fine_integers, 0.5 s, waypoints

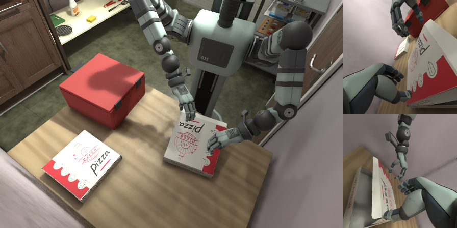R 445 -23 147, 27 21 -94, 59 74 33, 62, tips 12 2 105, 18 77 105, 3 77 105, -10 77 103. L 529 127 111, 22 -15 -96, -50 83 -25, 33, tips 13 -17 104, 18 -63 105, 4 -63 105, -11 -62 103. Base. Camera 939 41 800, -57 -14 -81, -35 93 8
44518,-2284,14657,9873,27552,4290,6248,1231,206,10467,1804,7728,10527,325,7701,10537,-1037,7749,10269,52860,12670,11145,-8041,28450,-3125,3345,1282,-1707,10428,1759,-6285,10516,355,-6339,10514,-1062,-6239,10254,0,0,0

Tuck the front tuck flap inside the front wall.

41255,6645,13962,8154,29253,3354,8060,1227,-1087,10375,1808,8915,10459,322,8966,10544,-1042,9035,10253,61147,6690,7261,-3553,30454,-672,3224,1308,-1655,10402,1759,-6185,10516,355,-6239,10515,-1065,-6201,10249,-8,11,-2
